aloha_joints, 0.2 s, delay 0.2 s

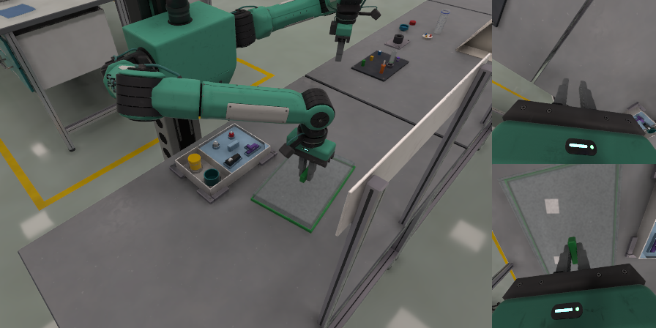R joints 115 18 -116 76 -63 80 -49, 676 -81 110, 1 0 -100, -98 -17 -1, 13. L joints 103 73 -75 119 107 -112 -100, 439 382 187, 0 0 -100, 51 -86 0, 22. Torso joints 459. Base. Camera 1002 -592 749, -52 47 -71, 69 72 -3
[1.792, 1.281, -1.301, 2.074, 1.875, -1.950, -1.741, 0.20, 2.007, 0.309, -2.017, 1.331, -1.098, 1.390, -0.858, 0.11, 0.459, 0.000, 0.000, 0.000]

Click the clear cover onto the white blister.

[1.791, 1.282, -1.302, 2.074, 1.873, -1.949, -1.742, 0.20, 2.119, 0.464, -2.039, 1.722, -1.108, 1.321, -0.601, 0.08, 0.460, 0.000, 0.000, 0.000]
